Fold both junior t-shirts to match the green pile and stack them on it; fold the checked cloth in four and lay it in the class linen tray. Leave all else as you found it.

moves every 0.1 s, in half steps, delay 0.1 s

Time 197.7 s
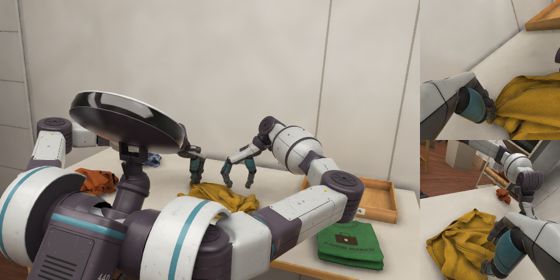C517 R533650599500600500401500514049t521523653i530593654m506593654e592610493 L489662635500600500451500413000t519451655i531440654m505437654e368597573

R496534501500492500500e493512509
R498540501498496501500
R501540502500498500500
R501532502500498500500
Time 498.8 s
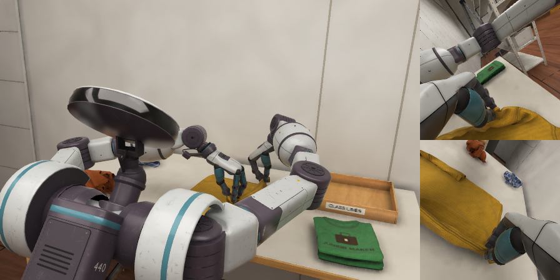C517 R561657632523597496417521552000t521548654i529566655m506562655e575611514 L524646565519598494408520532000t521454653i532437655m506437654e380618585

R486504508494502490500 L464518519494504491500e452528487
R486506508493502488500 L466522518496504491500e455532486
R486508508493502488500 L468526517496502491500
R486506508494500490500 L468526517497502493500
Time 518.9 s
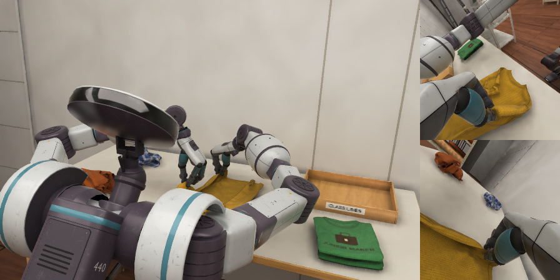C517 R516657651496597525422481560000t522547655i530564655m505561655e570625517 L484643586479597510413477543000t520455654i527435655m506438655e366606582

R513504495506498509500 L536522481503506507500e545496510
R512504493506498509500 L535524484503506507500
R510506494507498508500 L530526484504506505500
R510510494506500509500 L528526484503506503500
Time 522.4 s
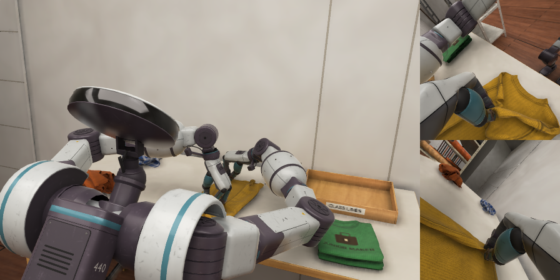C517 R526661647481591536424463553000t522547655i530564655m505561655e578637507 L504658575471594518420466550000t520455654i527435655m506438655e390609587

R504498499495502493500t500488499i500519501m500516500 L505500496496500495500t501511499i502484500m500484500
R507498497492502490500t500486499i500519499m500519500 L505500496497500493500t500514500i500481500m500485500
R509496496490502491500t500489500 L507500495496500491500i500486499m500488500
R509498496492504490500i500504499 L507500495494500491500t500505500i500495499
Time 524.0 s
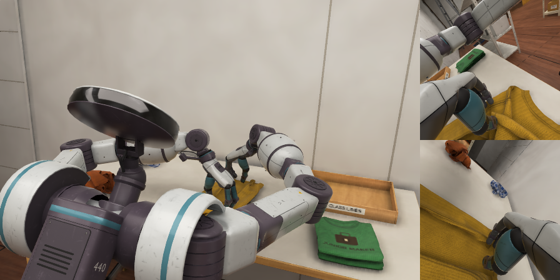C517 R536661642510598514422499563030t521533653i530583655m506584654e577621512 L512658568496600502412495548030t521467653i530417655m506416654e383619585

R513494495497502497500 L506496493499494496500
R509490494 L503488492499496498500
R507480495 L501480493499494498500
R506470493501502502500 L500472494500494500500
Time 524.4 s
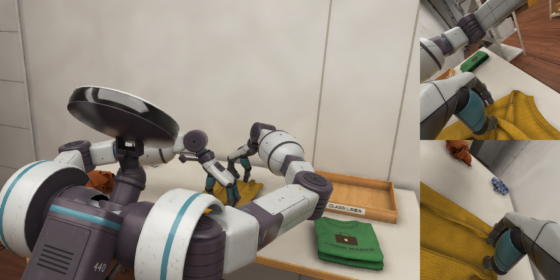C517 R538660640513599511423503564030t521533653i530583655m506584654e577618512 L514657567500600500410500544030t521467653i530417655m506416654e382620585

R504462494 L499464496500494500500
R504460494503502501500 L499462496500494500500e496474501
R503462497503502501500 L499464496500494500500e496472501
R501470497501502504500 L499472496500496500500
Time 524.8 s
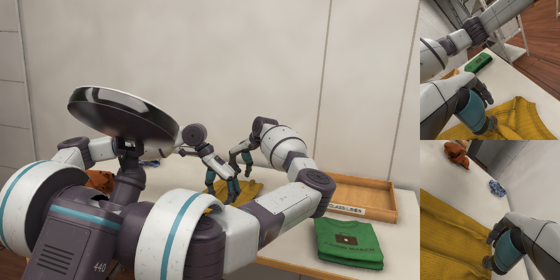C517 R539652639512599512424501565030t521533653i530583655m506584654e579615510 L514649566500600500408500540030t521467653i530417655m506416654e381616585

R499478498 L499480498500498500500
L500490500
hold
R501500502
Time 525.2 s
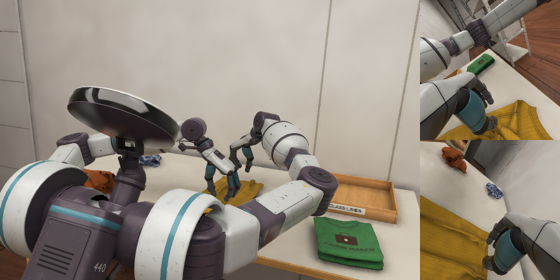C517 R540647639511599513424500565030t521533653i530583655m506584654e579614510 L514645565500600500408500538030t521467653i530417655m506416654e381613585

hold
R501498497t500498500i500502500m500501500 L498500501500498500500t500502500i500498500m500498500
R504498488500502500500m500502500 L490500502500496500500
R508496477500506500500e521496478 L480500504500492500500
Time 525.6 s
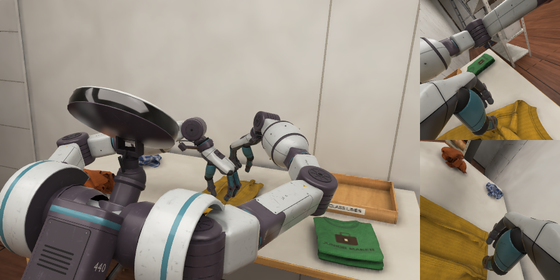C517 R540647639511599513424500565030t521533653i530583655m506584654e579614510 L514645565500600500407500538031t521467653i530416655m506416654e381613585

R514492464499508503500e533490465 L465498505500486500500
R515486451497510503500e539492458 L455496507500482500500
R518486439495512504500e544498448 L445496509500478500500
R520486432494514507500e546498443 L439496509500476500500
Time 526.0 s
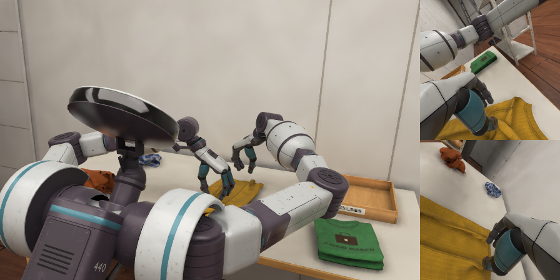C517 R542645631510599511428500570034t521531653i530585655m506585654e586612503 L507644566500600500404500529034t521469653i530415655m506414654e373613584

R518486428494516507500e546496438 L439498509500476500500
R514488428495516504500e543496440 L443500508498476501500
R507488432495516504500e537494442 L447498508498476501500
R501492433496516506500e533494443 L453498506500476500500
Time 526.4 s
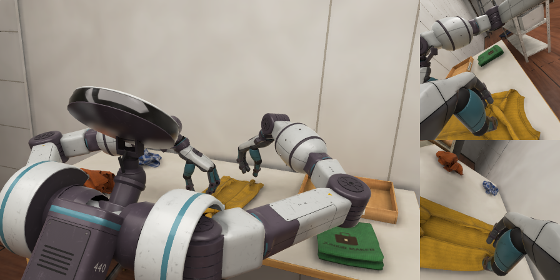C517 R546642616508599507437499577034t521531653i530585655m506585654e596612489 L494644568500600500401500511034t521469653i530415655m506414654e358611579

R493494434496516506500 L460500501500476500500
R487496436495516504500 L467500498501476502500
R480500439495518504500 L474500495501478502500
R474502441497518503500 L478500494500478500500
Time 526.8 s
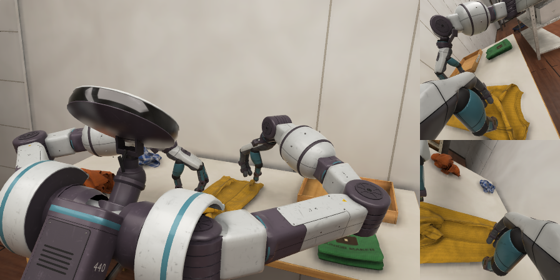C517 R545641601505600504447499585034t521531653i530585655m506585654e603611478 L485644568500600500400500492034t521469653i530415655m506414654e347610575

R469502439496518501500e518490460 L481502490500476500500
R466500438496520501500e516486464 L481502490499476503500
R464500437497522503500e513490467 L483502490499478503500
R463504435497522503500e513492467 L485502489501478502500
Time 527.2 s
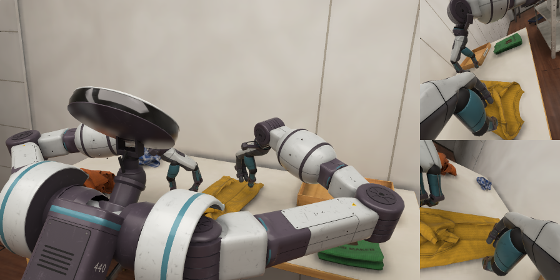C517 R538641588504600501460500592034t521531653i530585655m506585654e607610469 L480644567500600499403500474034t521469653i530415655m506414654e343609573

R461506436496520501500 L485504489501476502500
R459504437496520501500 L485504491499476503500
R456504440496520501500 L486506493499478503500e499488498
R459506441496520501500 L488508492499480503500
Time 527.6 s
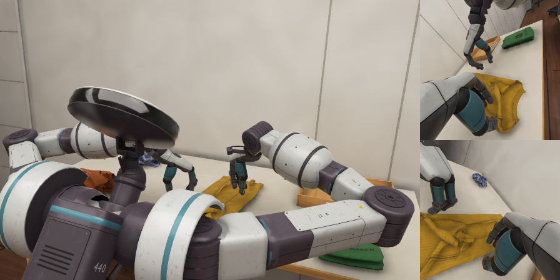C517 R530642573503600499475501597034t521531653i530585655m506585654e609608463 L477645564499600499409498458034t521469653i530415655m506414654e341608572

R459508441494520502500 L490506491500482504500
R459510445494518502500e499490503 L493508492499484503500
R461510451496516500500 L496508495499486503500
R460510454497516499500 L496510495499488503500
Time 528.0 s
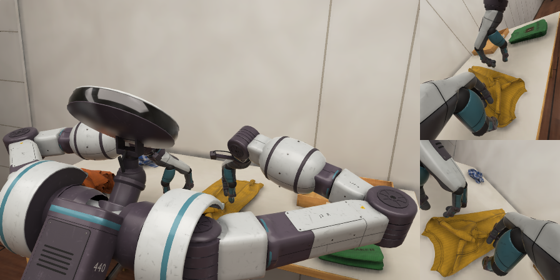C517 R521644560501600496490504599034t521531653i530585655m506585654e610607461 L475646563497600498416496445034t521469653i530415655m506414654e342606572

R459520458497514499500 L500516494499490503500
R462532464496512500500 L502526495499492503500
R467540470496508501500 L506530498499494503500
R470540478498506501500e494512517 L507530497
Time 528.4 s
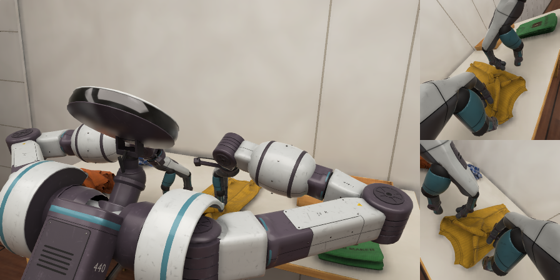C517 R512648551501600494501505600034t521531653i530585655m506585654e609607465 L474650561496600496421494439034t521469653i530415655m506414654e344608573

R477532486498506501500e492506518 L505526496500498500500
R484522491 L503518497500498500500
R491512495 L502508499
hold
